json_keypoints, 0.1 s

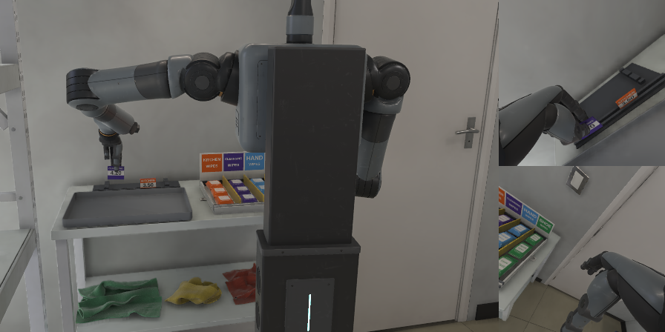R 424 -315 252, 0 0 -100, 100 0 0, 96, tips 17 -13 122, 29 106 123, 6 107 125, -18 107 121. L 565 524 109, 0 1 -100, -99 -14 0, 0, tips 17 -38 123, 24 -54 125, 6 -54 125, -13 -40 61. Base. Camera -1057 233 511, 97 -11 -24, -10 -99 2
{"right": {"points": [423.7, -315.5, 371.9, 365.6, -315.4, 251.9, 481.6, -315.5, 251.9], "thumb": [16.8, -12.7, 121.9], "index": [29.1, 106.0, 123.5], "middle": [5.6, 107.0, 124.6], "ring": [-18.0, 106.8, 121.1]}, "left": {"points": [564.9, 523.4, 228.9, 555.1, 523.0, 108.9, 574.9, 525.9, 109.0], "thumb": [16.8, -37.5, 123.3], "index": [24.0, -53.6, 125.4], "middle": [5.6, -54.5, 124.6], "ring": [-13.2, -40.2, 60.7]}, "base": [0.0, 0.0, 0.000]}

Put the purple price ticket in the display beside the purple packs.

{"right": {"points": [424.0, -315.4, 371.8, 366.0, -315.4, 251.8, 482.0, -315.4, 251.8]}, "left": {"points": [545.9, 474.4, 230.8, 535.1, 473.4, 110.8, 555.3, 476.1, 110.7], "thumb": [17.8, -44.7, 121.1], "index": [24.1, -48.9, 123.9], "middle": [5.6, -52.1, 123.5], "ring": [-13.2, -40.2, 59.6]}, "base": [0.1, 0.0, 0.000]}
